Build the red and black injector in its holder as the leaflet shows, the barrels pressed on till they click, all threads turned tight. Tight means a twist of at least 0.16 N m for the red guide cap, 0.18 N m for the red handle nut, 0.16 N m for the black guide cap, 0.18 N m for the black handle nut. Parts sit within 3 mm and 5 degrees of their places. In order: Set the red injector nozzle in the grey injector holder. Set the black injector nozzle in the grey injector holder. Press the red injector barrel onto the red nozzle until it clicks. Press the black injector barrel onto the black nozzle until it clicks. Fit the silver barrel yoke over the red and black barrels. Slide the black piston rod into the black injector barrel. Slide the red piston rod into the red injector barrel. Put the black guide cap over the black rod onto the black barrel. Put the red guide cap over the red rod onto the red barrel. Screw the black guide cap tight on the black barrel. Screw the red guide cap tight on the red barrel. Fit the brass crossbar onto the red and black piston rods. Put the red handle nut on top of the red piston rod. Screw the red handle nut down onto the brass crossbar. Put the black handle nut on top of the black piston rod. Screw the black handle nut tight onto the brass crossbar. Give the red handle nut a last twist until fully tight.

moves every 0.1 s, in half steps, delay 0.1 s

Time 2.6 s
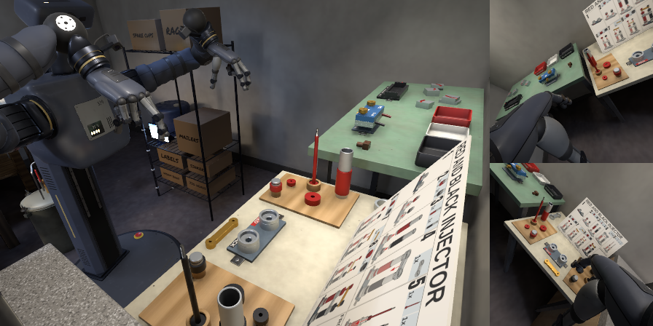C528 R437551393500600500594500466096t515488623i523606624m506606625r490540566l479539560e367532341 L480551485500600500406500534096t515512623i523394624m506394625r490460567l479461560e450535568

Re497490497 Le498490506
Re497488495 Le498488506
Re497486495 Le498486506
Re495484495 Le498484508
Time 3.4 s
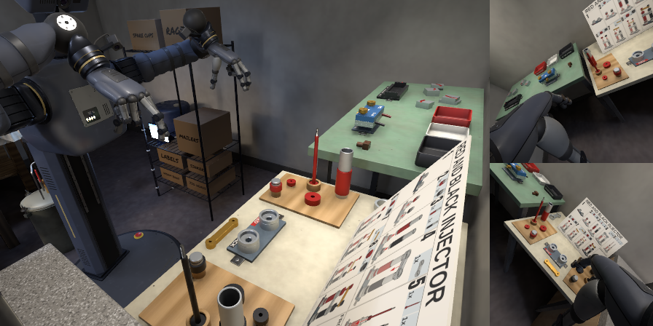C528 R437551393500600500594500466096t515488623i523606624m506606625r490540566l479539560e365525340 L480552485500600500406500534096t515512623i523394624m506394625r490460567l479461560e449529571

Re495478495 Le498478508
Re495478495 Le498476508
Re495476497 Le498476508
Re497478497 Le498478506
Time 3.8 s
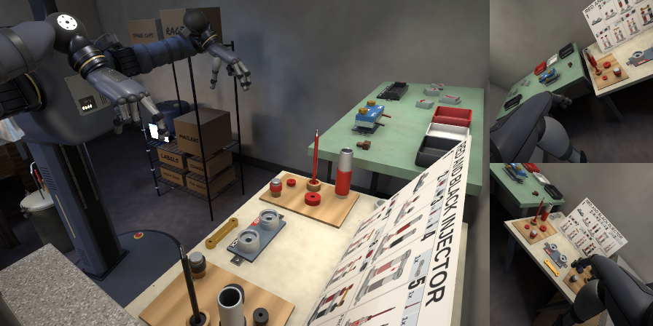C528 R437551393500600500594500466096t515488623i523606624m506606625r490540566l479539560e364520339 L480551485500600500406500534096t515512623i523394624m506394625r490460567l479461560e449523572

Re497478497 Le498476506
Re497478497 Le498476508
Re497478497 Le498476506
Re499478498 Le498476506
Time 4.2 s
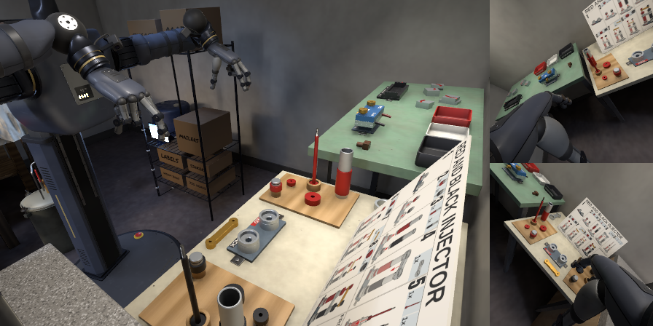C528 R437551393500600500594500466096t515488623i523606624m506606625r490540566l479539560e363515338 L480551485500600500406500534096t515512623i523394624m506394625r490460567l479461560e448518573

Re499476498 Le498474506
Re497474497 Le497472503
Re498478499 Le499476504
Re499480498 Le499480502
